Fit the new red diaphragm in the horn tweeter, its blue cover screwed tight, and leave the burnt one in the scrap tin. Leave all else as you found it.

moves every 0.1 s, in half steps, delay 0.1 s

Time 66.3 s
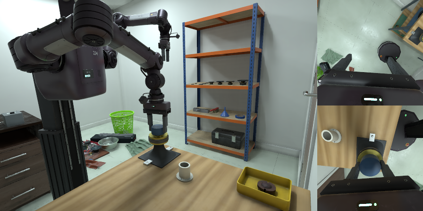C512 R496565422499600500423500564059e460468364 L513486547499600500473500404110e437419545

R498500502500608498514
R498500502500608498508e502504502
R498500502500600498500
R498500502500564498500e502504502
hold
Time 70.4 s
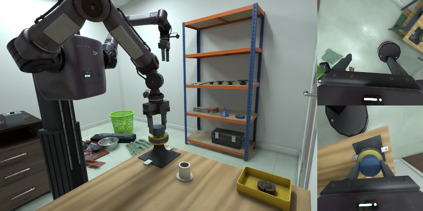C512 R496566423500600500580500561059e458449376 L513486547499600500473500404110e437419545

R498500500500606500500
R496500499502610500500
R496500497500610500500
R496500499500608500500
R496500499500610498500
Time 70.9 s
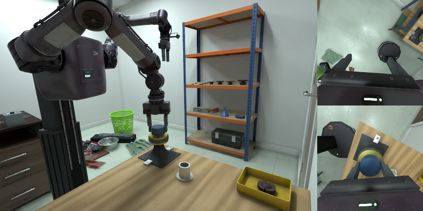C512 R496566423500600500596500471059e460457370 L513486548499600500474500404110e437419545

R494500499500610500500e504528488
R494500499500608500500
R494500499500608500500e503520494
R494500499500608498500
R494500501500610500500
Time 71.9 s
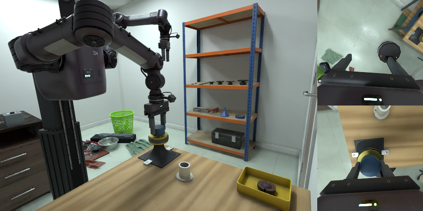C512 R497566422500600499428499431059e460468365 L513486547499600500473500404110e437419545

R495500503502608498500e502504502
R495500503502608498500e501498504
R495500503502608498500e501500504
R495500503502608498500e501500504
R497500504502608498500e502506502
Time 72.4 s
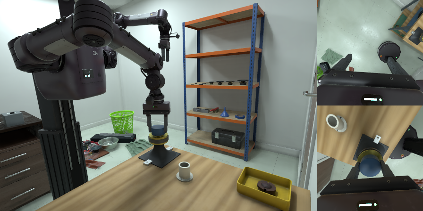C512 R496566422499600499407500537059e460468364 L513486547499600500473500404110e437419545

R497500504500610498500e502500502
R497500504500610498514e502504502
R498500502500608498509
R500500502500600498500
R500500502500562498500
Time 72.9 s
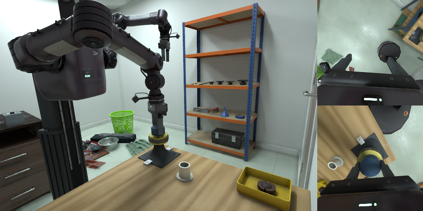C512 R496566423499600500475500597059e460470364 L513486547499600500473500404110e437419545

R500500502500522498500
hold
hold
R496498497
hold
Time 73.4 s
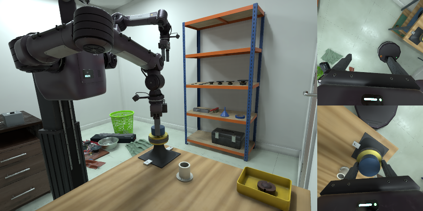C512 R496566423500600500502500600068e460473363 L513486548499600500474500404110e437419545

hold
hold
R498498500500454500500e502482510
R498498500500408500500
R498498498500392500500
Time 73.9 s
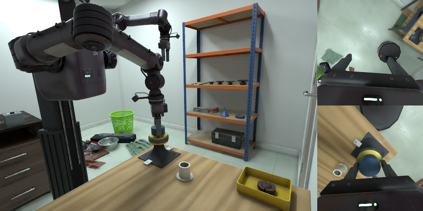C512 R496566423500600500468500595068e460470364 L513486548499600500473500404110e437419545

R496500497500392500500e502474514
R496498499500390498500
R496498499500390498500
R498500498500392500500e501470520
R498498498498392500500
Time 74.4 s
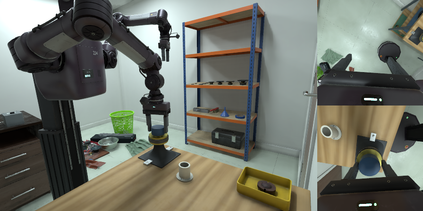C512 R496566423500600500402500521068e460462367 L513486547499600500473500404110e437419545

R498498500500390500500
R498498500500390500500
R496498497500392498500e496468524
R496498497500392498500
R498498498500392500500
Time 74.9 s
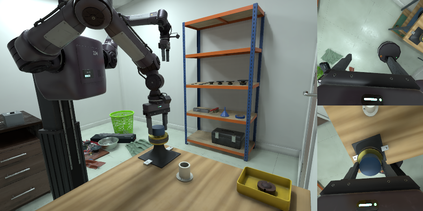C512 R496566423500600500433500426068e459453373 L513486547499600500473500404110e437419545

R498498500500392500500
R498498500500390500500e500486516
R496500499500390500500e501498506
R496500497500392498500e500502498
R498498498500392498500e502504500
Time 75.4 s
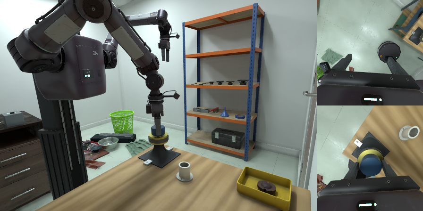C512 R496566423500600500520500402068e459450376 L513486548499600500473500404110e437419545

R498498498500390500500e502502502
R496500499500392500500e502504502
R498500500500392500500e502504502
R498498500500390500500e502502502
R498498498500390500500e501498504
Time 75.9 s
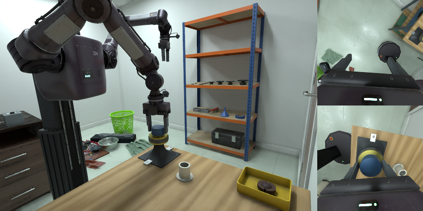C512 R496566423500600500597500477068e458450376 L513486548499600500474500404110e437419544

R496498497500390500479e502500502
R496498499500392500500e502506498
R496500499500400500500e502504502
R498500498500436498500
R498498498500486498500
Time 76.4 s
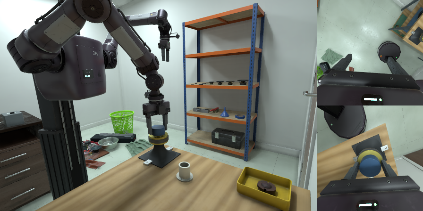C512 R496566423500600500579500561061e458449376 L513486547499600500473500404110e437419544

R498498500500544500500
R498498500500588500500
R498498500500606500500
R496498499500610500500
R496498499502608500500
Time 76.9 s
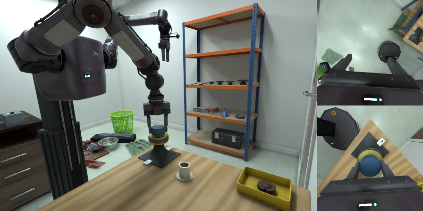C512 R496566423501600500600499491059e459456371 L513486547499600500474500404110e437419544

R496498499502608500500
R496498499502610500500
R494498499502610500500
R494498499502608500500e503522492
R494498499502608500500e503514496
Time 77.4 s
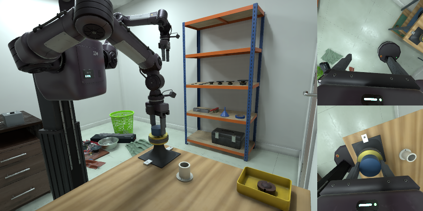C512 R497566423500600499543499410059e460464367 L513486547499600500474500404110e437419545

R494498501502610500500
R494498501502610500500
R494498501502608500500
R494498501502608500500e501514496
R494498501502610498500e501494506
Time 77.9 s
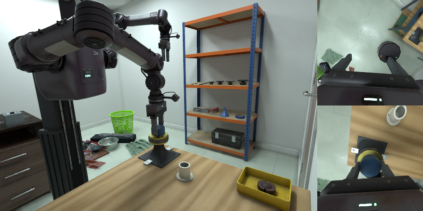C512 R497566422500600499444499417059e461470364 L513486547499600500473500404110e437419545

R493498503502610498500e500500500
R493498503502608498500e500500500
R495498503502608498500e500500500
R495498503502608498500e500500500
R495498503502608498500e500506498
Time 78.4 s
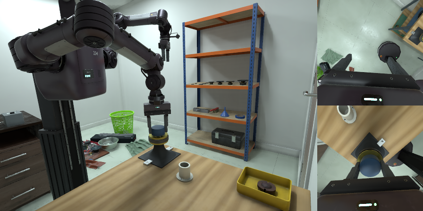C512 R496566422499600499400499496059e460469365 L513486547499600500473500404110e437419545

R495498503502608498500e500502500
R497498504500610498500e500504498
R497498504500610498500e502502502
R497498504500608498514e501496504
R498498502500608498508
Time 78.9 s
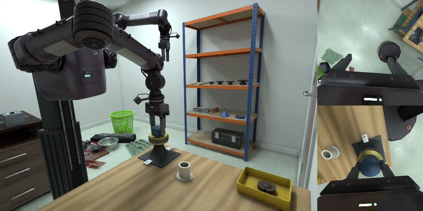C512 R496566422499600500455499589059e460469364 L513486547499600500473500404110e437419545

R498498502500600498500
R498498502500562498500
R498500500498522498500
hold
hold
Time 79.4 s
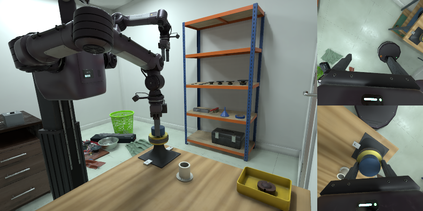C512 R496566423500600500503500600067e460473363 L513486548499600500474500404110e437419545

R498498498
hold
hold
hold
R498498500500454500500e501482506
R498498500500408500500
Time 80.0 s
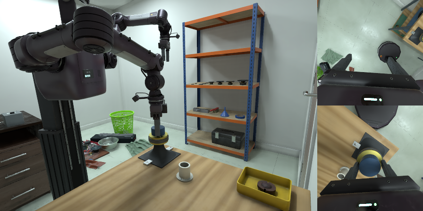C512 R496566423500600500498500600067e460471364 L513486547499600500473500404110e437419545

R498498498500392500500
R496500497500390500500e500472512
R496498499500390500500
R496498499500392500500
R498498500500392498500e499468518
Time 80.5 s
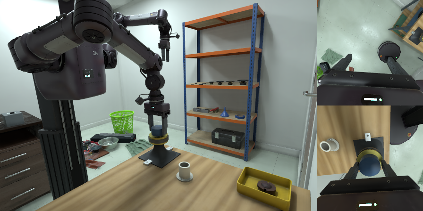C512 R496566423500600500419500558067e460465366 L513486547499600500473500404110e437419545

R498500498500392498500
R498498498500390500500
R496498497500390500500
R496498499500392500500e498468526
R498500500500392498500
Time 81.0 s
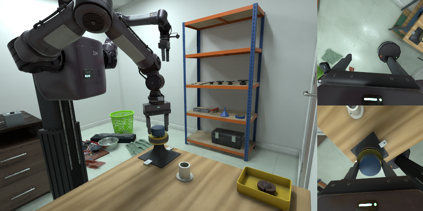C512 R496566423500600500413500450067e459455372 L513486547499600500474500404110e437419545

R498498500500390498500
R496498497500392500500
R498498498500392500500e500488514
R498498498500392498500e502502502
R498500498500390498500e502502502
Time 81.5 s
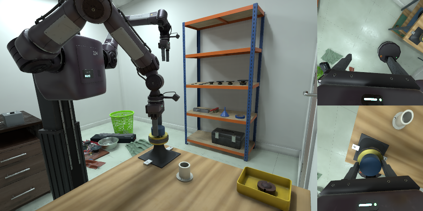C512 R496566423500600500488500401067e459450376 L513486548499600500474500404110e437419545

R496500499500390500500e501502504
R496498499498392500500e502504500
R498498500500392500500e502502502
R498498498500390500500e502500502
R498498498500390498500e502502502
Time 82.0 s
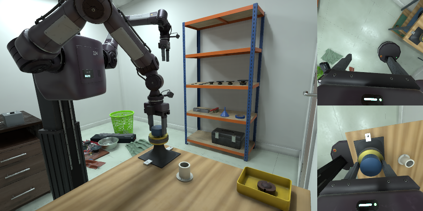C512 R496566423500600500586500448067e459450376 L513486548499600500474500404110e437419545

R496500499500392500500e502502502
R496500497500392500480e502504502
R498498498500390500500e502504502
R498498500500398500500e501500504
R498498500500438500500
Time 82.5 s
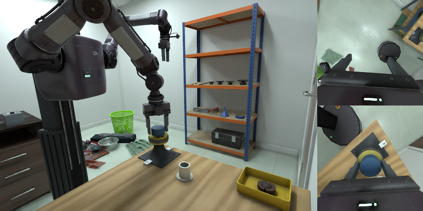C512 R496567423500600500592500539063e458450376 L513486547499600500473500404110e437419545

R496498499500486500500
R498498500500542500500
R498498500500586500500
R498498500500604500500
R496498499500608500500
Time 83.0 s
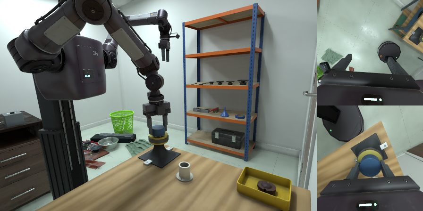C512 R496567423500600500594500533059e459452374 L513486547499600500473500404110e437419545

R496498499500608500500
R496498499500606500500
R496498499500606500500
R496498499502608500500e504528488
R496498499502608500500
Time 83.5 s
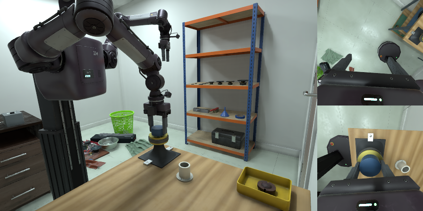C512 R497567423500600499571500429059e460462367 L513486547499600500474500404110e437419545

R494498499500606498500e502522490
R494498499500606498500e501516494
R494498501502606500500
R494498501502606500500
R494498501502600500500e502516498
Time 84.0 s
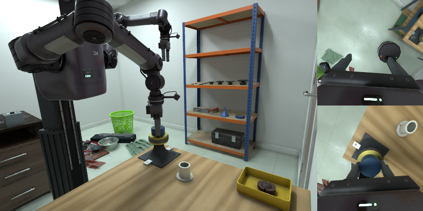C512 R497567423500600499477499403059e460469365 L513486547499600500473500404110e437419545

R494498501502562500500
R494498501502522500500
hold
hold
R496498501502524500500
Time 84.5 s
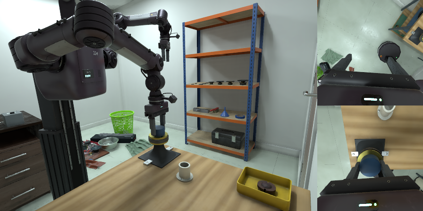C512 R497567422500600499442499419059e460469364 L513486548499600500473500404110e437419545

R496498501502550500500e501498504
R496498501502560498500e501492506
R495498503500560498500
R495498503502560498500
R495498503502562498500e501498504
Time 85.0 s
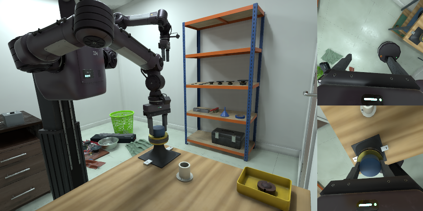C512 R496567422500600499414499450059e461469365 L513486547499600500473500404110e437419545

R495498503502564498500
R496498499500498500500
hold
hold
hold
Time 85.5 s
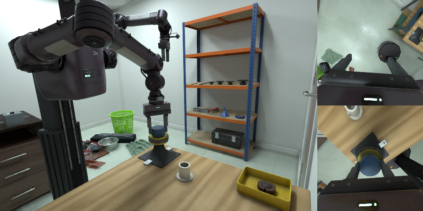C512 R496567423500600499404499471059e460469365 L513486548499600500474500404110e437419545

hold
R496498497500508500500
R496498497500522500500
R498498498500532500500e501496504
R499498496500534500500
